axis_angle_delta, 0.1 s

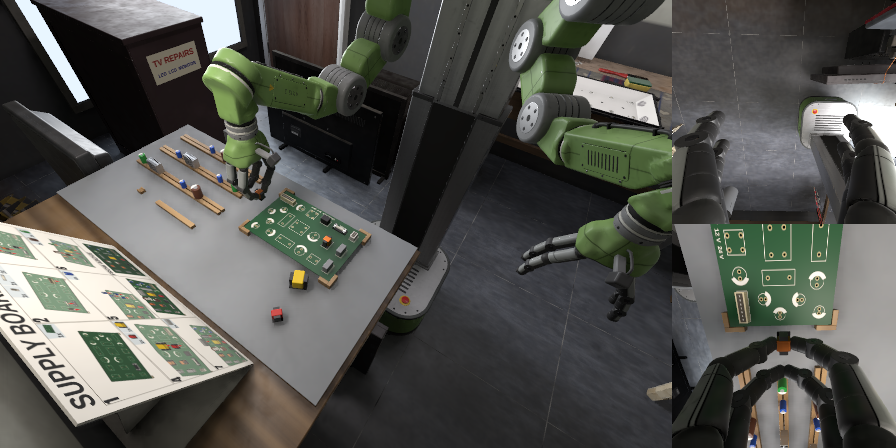R 505 -258 78, 0 -1 -100, 100 0 0, 10, tips 19 -13 146, 18 13 146, -18 5 145, -18 -5 145. L 370 379 117, 0 0 -100, 0 -100 0, 126, tips 18 74 147, 18 -74 147, -18 -74 147, -18 74 147. Base. Camera 844 175 579, -56 -33 -76, -57 82 5

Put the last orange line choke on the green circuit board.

right position: 1.7 7.1 -0.1; rotation: 0.99 -0.13 -0.05 0.5; gripper: 0.0; thumb: 0.0 2.1 -1.1; index: 0.0 -3.0 -1.7; middle: 0.0 -2.8 -1.8; ring: 0.0 2.8 -1.8
left rotation: -0.99 -0.16 0.05 0.1
base: 0.0 0.0 0.0
